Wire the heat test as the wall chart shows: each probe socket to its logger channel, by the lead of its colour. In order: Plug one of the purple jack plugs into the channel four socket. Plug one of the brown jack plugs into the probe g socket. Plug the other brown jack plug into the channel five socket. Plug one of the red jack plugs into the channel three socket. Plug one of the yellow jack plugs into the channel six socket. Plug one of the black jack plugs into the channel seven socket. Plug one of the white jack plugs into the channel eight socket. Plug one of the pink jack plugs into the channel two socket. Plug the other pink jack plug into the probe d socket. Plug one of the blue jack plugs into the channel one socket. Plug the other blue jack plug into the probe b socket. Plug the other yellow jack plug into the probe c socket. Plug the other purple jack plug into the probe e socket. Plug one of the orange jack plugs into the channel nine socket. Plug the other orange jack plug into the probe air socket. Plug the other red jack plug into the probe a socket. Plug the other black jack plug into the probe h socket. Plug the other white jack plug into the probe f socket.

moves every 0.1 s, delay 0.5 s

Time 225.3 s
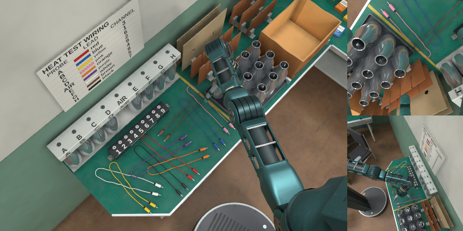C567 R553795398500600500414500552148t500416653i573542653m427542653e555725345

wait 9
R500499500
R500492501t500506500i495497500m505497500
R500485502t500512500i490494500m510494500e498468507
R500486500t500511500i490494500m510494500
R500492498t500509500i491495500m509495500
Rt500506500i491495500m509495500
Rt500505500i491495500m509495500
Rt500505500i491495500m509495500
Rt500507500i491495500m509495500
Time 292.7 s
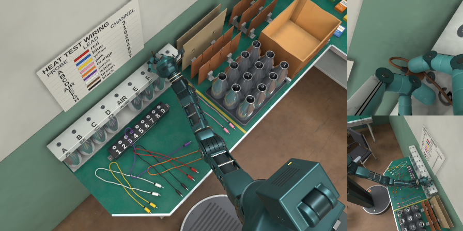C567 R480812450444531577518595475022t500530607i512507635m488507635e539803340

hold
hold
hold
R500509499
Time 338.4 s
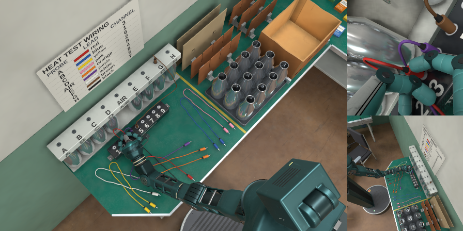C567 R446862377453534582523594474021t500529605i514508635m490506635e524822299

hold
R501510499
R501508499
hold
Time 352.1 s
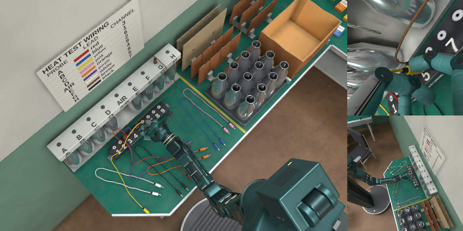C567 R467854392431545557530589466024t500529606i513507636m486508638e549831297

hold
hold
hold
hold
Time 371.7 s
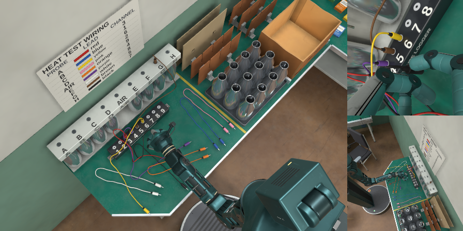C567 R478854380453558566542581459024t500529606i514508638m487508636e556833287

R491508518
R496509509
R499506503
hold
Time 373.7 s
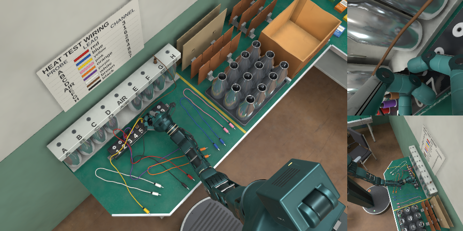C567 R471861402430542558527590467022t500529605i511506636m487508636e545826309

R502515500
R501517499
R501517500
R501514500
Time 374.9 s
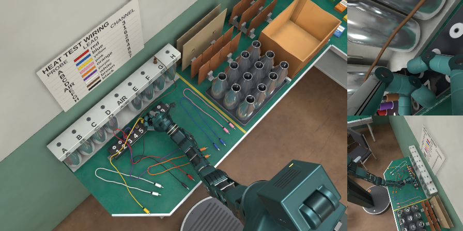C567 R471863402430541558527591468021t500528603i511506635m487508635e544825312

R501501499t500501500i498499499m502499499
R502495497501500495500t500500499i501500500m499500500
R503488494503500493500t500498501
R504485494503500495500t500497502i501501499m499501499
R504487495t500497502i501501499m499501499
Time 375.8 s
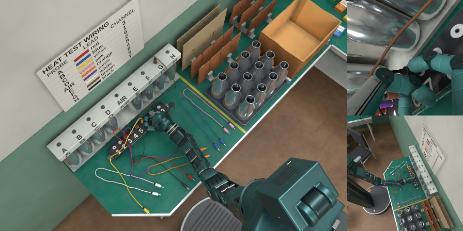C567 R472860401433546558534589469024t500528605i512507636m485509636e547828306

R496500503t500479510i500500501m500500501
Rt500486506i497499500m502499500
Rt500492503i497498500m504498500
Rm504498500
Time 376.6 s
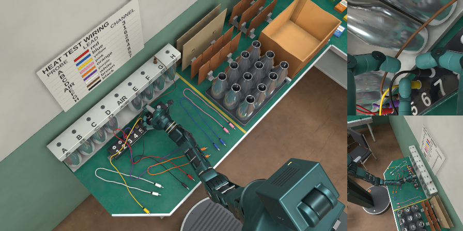C567 R471856402433546559535589470029t500481635i520512636m477513637e546827307

Ri497498500
Ri497498499m503498499
Ri497498499m503498499
Ri497498499m503498499
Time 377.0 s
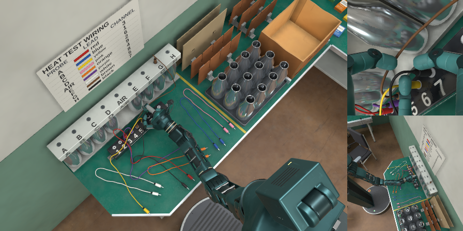C567 R471856402433546559535589470025t500479636i518510637m481511637e546827307

Ri497498499m503498499
Ri497498499m503498499
Ri497498499m503498499
Ri497498499m503498499
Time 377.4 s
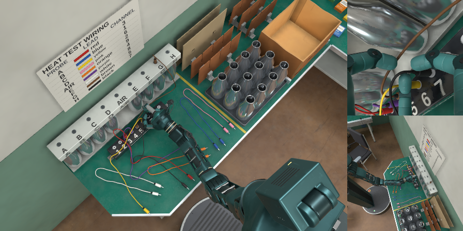C567 R471856402433546559535589470020t500479636i514508636m485509637e546827307

Ri497498499m503498499
Ri497498499m503498499
Ri497498498m503498498
R500501500i497498498m504498498
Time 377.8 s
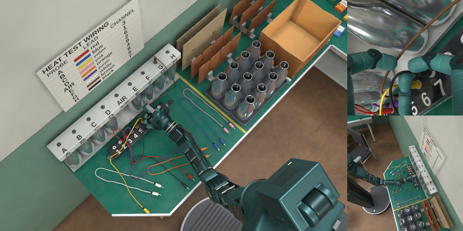C567 R471856402433546559535589470015t500479636i511506635m488507636e546827307

R500506501i496498498
R500512501
R500517500m504498498
R500519499i497498498
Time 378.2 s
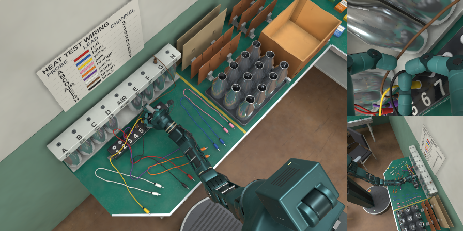C567 R471856402433546559535589470010t500479636i508504634m491505635e546827307

R500519500i497498499
R500516501
R501516500i498499500
R501515500m502499500
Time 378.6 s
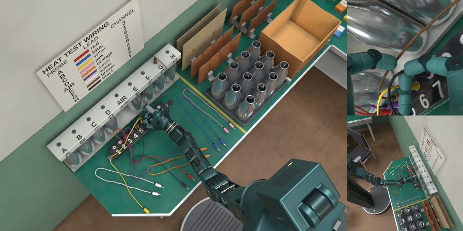C567 R471858402433544559534590471009t500479636i506504633m492505634e545826309

R501510500
R501505500
R500504500
hold
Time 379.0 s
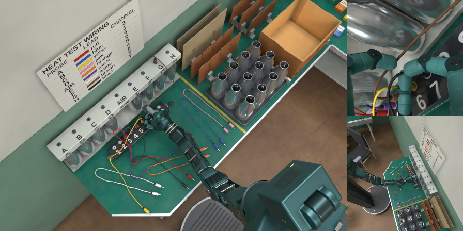C567 R471859402433544559533590471008t500479636i506504632m492505633e545826310

hold
hold
R501504500t500503500i510506504m493504503
R503503498499501500500t500499500i515509504m488507503
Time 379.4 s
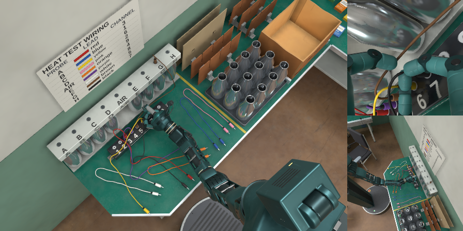C567 R471859402433546559534589470009t500479636i506504633m492505634e545827309

R510500492498501501500t500499500i517510504m486508503
R516492486496501503500i508504501m493504501
R521488485487505509500i501500500m499501500
R521484489479509517500m502499499
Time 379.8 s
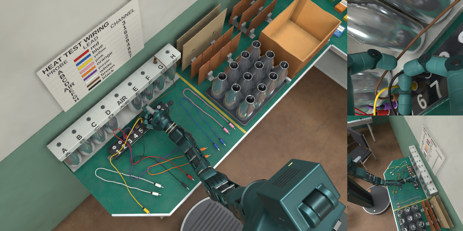C567 R471858402433545559534589470010t500480636i507504633m491505634e546827309

R518483493475512521500i497499500
R515485495474513522500
R512487495476513522500
R510488494478513522500
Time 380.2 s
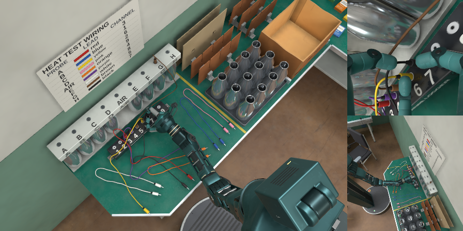C567 R477856397433547557527587459030t500479636i521512637m479512637e551830300

R509489493479514522500
R508490492479516523500
R507491491479518525500
R505493490480519525500
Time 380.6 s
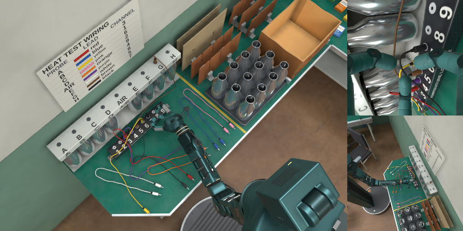C567 R484850395427545552490568428027t500479636i519511637m481511636e555832293

R504496489481520525500
R503497489483520525500
R503499488485521526500
R502500488486523526500
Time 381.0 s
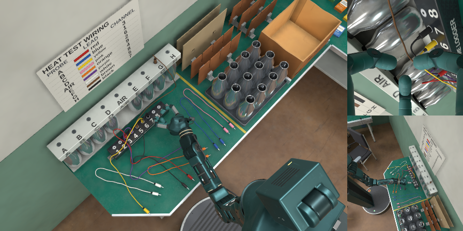C567 R487845391426535557452532418027t500479636i518511637m481511636e557833288

R502500487488524526500
R501501486489524526500
R501503484491525526500
R500504483493525526500
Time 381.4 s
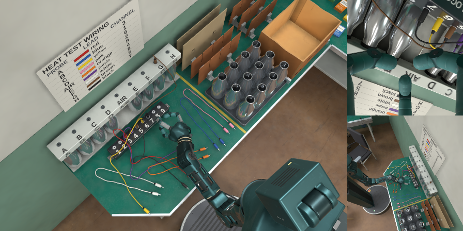C567 R489843386434524571425487435027t500479636i518511637m481511636e557834284

R500505481494526526500
R499507479494527525500
R497508477495527525500
R496509475495527525500
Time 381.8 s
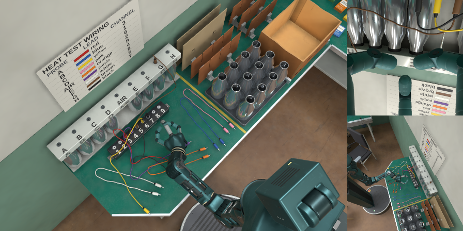C567 R491844380457515589421447470027t500479636i518511637m481511636e554833284

R496510472495528524500
R495510470495529523500
R495510468495530522500
R494510467495530522500
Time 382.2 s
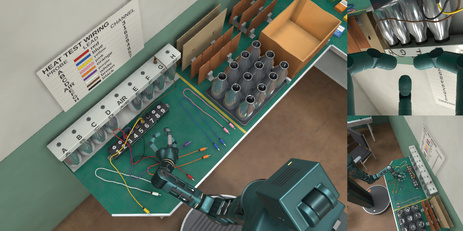C567 R491846371491511599442418504027t500479636i518511637m481511636e546832286

R493510467495530521500
R493510467494531521500
R492509467494531521500
R492509467494532520500
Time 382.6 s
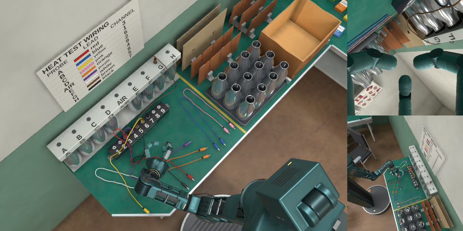C567 R491851357528521594481406527027t500479636i518511637m481511636e533828288

R492510467493532519500
R491510468493532519500
R491511469493532518500
R491511470493532518500
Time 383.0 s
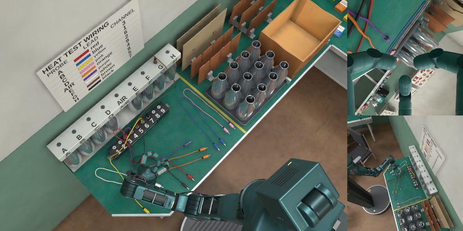C567 R488856342557541571526409532027t500479636i518511637m481511636e523823289

R491512471493532517500
R491513473493531516500
R493511478494526513500
R495508484496519509500
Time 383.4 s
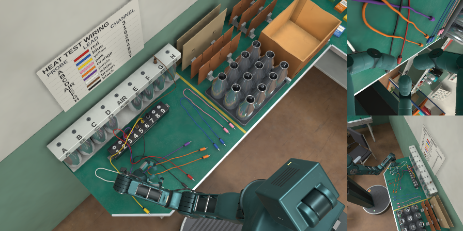C567 R485861326568565534563424519027t500479636i518511637m481511636e519821291

R497505491498511505500
hold
hold
Rt500499504
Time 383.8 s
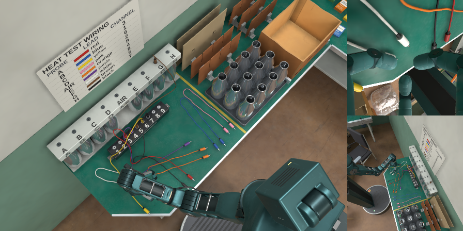C567 R480867313558581497581442492027t500479636i518511637m481511636e522823292

R500500500t500508508
Rt500511504
Rt500519493
Rt500521488
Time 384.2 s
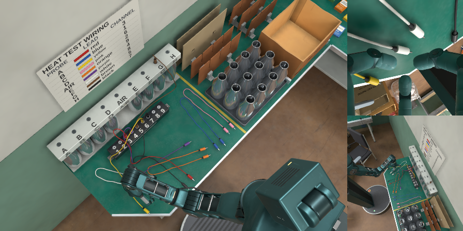C567 R480868311554584490582445485027t500479636i518511637m481511636e524824292

Rt500520487
Rt500518485
Rt500517484
Rt500515484
Rt500513486
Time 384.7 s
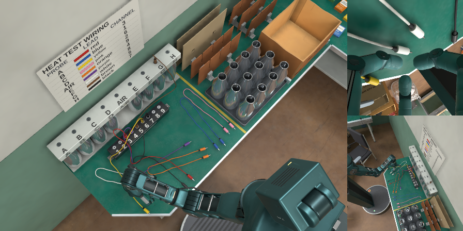C567 R480868311554584490582445485016t500494638i518511637m481511636e524824292

Rt500509489
Rt500506494
R500501500
R500507500
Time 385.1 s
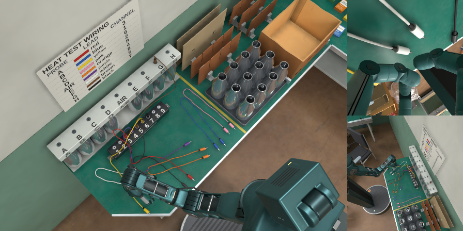C567 R480868311554584491582445486024t500518619i518511637m481511636e524824292

R500514501
R501518501500499500500
R501518501
R501516500t500499499
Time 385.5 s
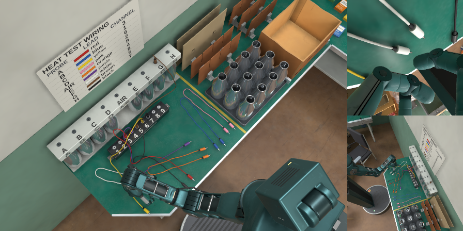C567 R480868311554584491582445486032t500529607i518511637m481511636e524824292

R501513500t500499498
R500508500
hold
R500500500t500500501
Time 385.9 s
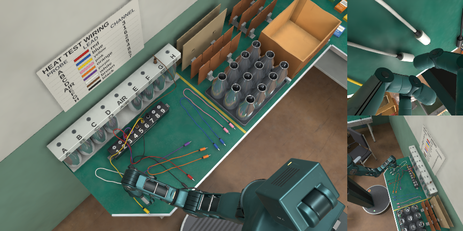C567 R480875311554584491582445486032t500530606i518511637m481511636e525824292

hold
Rt500501502i493496502m507496502
hold
Ri488493492m511493493
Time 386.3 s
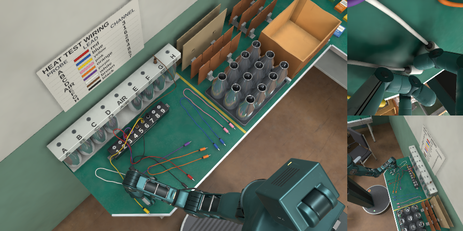C567 R480879311554584491582445486032t500529604i518511637m481511636e525824292

Rt500499498i488493490m512493490
Rm511494491
Ri491495493
hold
hold
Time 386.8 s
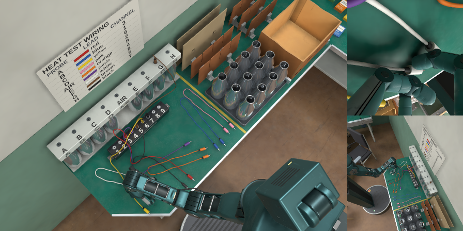C567 R480879311554584491583445486026t500530607i515508639m486508638e525824292

Rt500501501
hold
Rt500501502
hold
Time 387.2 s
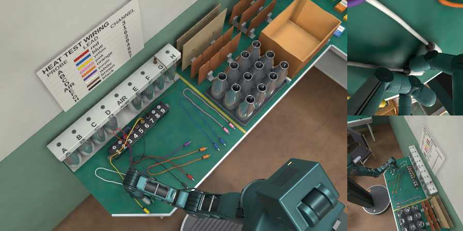C567 R480879311554584491583445486023t500529604i513508636m487508636e525824292

hold
R500491500
R500482500
R500480500
R500483500
R500489500
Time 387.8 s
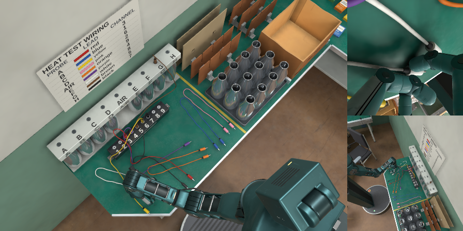C567 R480879311554584491583445486024t500530607i513508636m487508636e525824292

hold
hold
hold
R499494507500500503500
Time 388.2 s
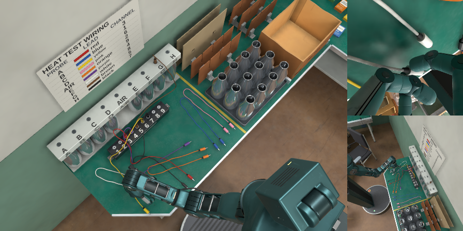C567 R480872311554584491583446486024t500530607i513508636m487507636e525824292

R497489515501500508500
R497489523502501512500
R498491530503501515500
R499493534504501517500
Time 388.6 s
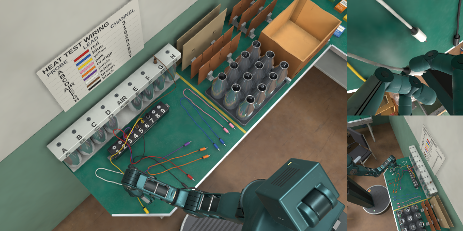C567 R480870311554584491583445486024t500530607i513508636m487507636e525824292

R500495536505501518500
R501497536505501518500
R502498535505501517500
R502498535505502517500
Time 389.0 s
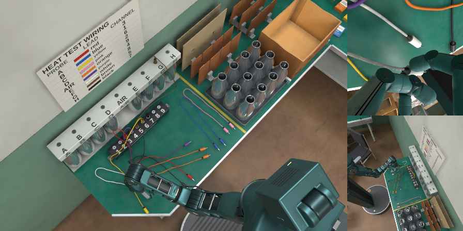C567 R478867319542591492589458484024t500530607i513508636m487507636e529825295

R503499535506502517500
R504499535506502517500
R505498534506502517500
R505497533506503518500
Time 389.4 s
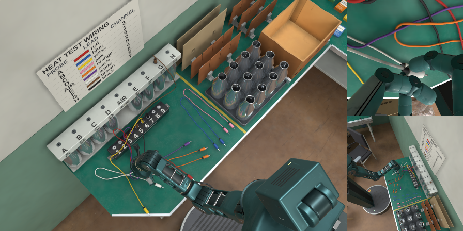C567 R478865335515599499597485481023t500530607i513507636m488507636e537828297

R505497532507503517500
R505496531507504517500
R505495530507504517500
R506494530507504516500
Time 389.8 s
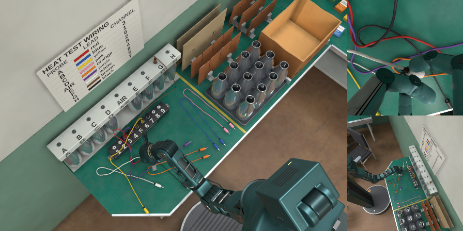C567 R478864351490599507597512478023t500530607i513507636m488507636e545830297

R506494529507505516500
R505493528507506516500
R505492528507506516500
R504491528507507516500
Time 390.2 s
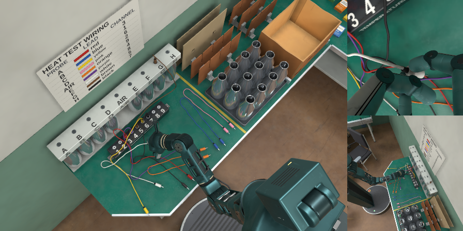C567 R480862365465592517589539475023t500530607i513507636m488507636e551831297

R504491527507507516500
R503491525506508515500
R502492524505508514500
R500495522505508513500
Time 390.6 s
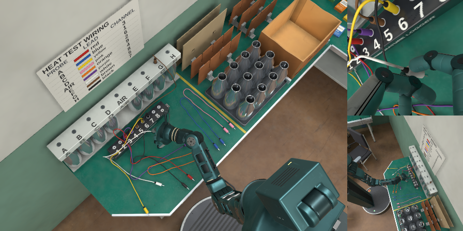C567 R482858380444576531572564474022t500530607i513507636m488507636e554831297

R499497520504508511500
R496500520503507509500
R492503521502506507500
R490504523501504504500
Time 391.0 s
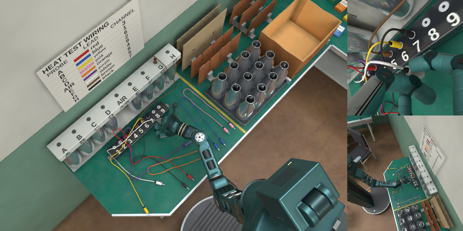C567 R483854391433561543555579473023t500530607i513507636m488507636e554831300

R489506522
R492508515
R496509507
R499505502
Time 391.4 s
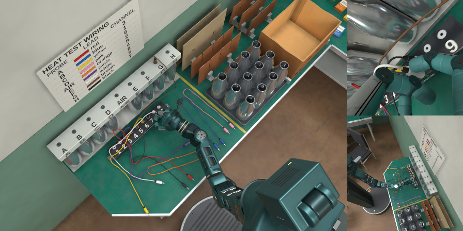C567 R482853400430548553539588472023t500530607i513507636m488507636e552829305

hold
R500500500
hold
hold
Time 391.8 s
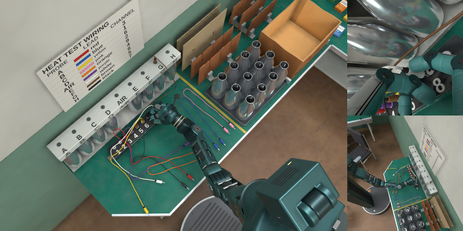C567 R478857408430546555536589472022t500530607i513507636m488507636e548825314

hold
hold
hold
R499499500501501502500
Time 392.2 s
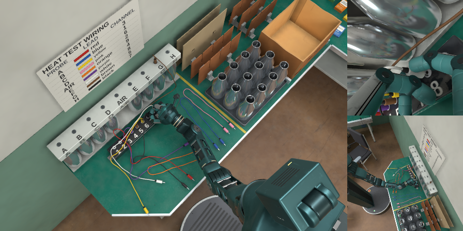C567 R478858408430546555536589472023t500530607i513507636m488507636e548825314

R499499500503503503500
R499499499504504504500
R499499499504504504500
R500499499504504504500
R500500500505504504500
R500502500504503504500
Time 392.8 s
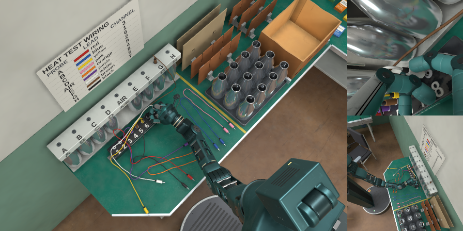C567 R477857409431543558534590473022t500530607i513507636m488507636e547825314

R499501500503503503500
R500501500
hold
hold
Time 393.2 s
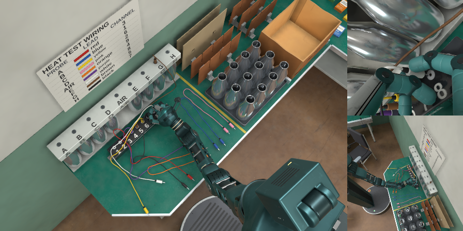C567 R477857408432535565526594477023t500530607i513507636m488507636e546825313

hold
hold
R499501500
R499503500
